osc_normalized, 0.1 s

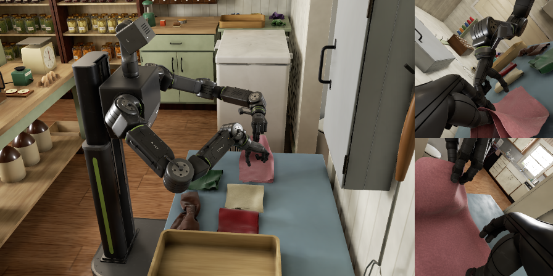R 556 -58 812, 9 4 -99, 89 45 10, 50, tips 12 8 104, 20 70 106, 5 71 105, -8 34 55, -18 33 49. L 552 60 853, 4 -51 -86, -7 86 -51, 0, tips 13 -32 106, 21 -41 105, 5 -43 106, -8 -36 47, -18 -35 43. Base. Camera 561 -1469 1675, -13 87 -47, 99 13 -3

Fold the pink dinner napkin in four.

[-0.014, -0.108, 0.032, 0.012, -0.025, 0.005, -0.18, 0.000, 0.000, 0.000, 0.000, 0.000, 0.000, 0.000, 0.000, 0.000, 0.000, 0.000, 0.000, 0.000, 0.000, 0.000, -0.002, -0.047, 0.008, 0.053, -0.001, -0.012, 0.99, 0.000, 0.000, 0.000, 0.000, 0.000, 0.000, 0.000, 0.000, 0.000, 0.000, 0.000, 0.000, 0.000, 0.000, 0.000, 0.000, 0.000, 0.000]
